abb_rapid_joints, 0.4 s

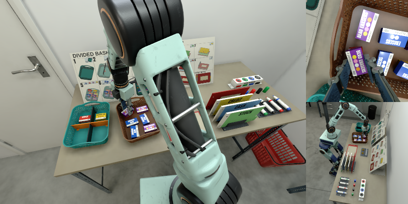R joints -39 31 -13 105 11 46 65, 453 231 48, -1 1 -100, -71 -71 0, 35. Torso joints 332. Base. Camera -2 128 616, 66 -6 -75, -9 -100 0
MoveAbsJ [-38.8,30.9,-13.4,104.5,10.5,46.2,65.0], vmax, fine, tool0;
g_MoveTo 35.2;
Set_torso [332.0];
Set_base [0.0,0.0,0.0];

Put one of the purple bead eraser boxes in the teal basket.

MoveAbsJ [-39.2,24.9,-11.0,102.4,6.6,53.7,56.2], vmax, fine, tool0;
g_MoveTo 32.9;
Set_base [-0.1,0.1,0.0];
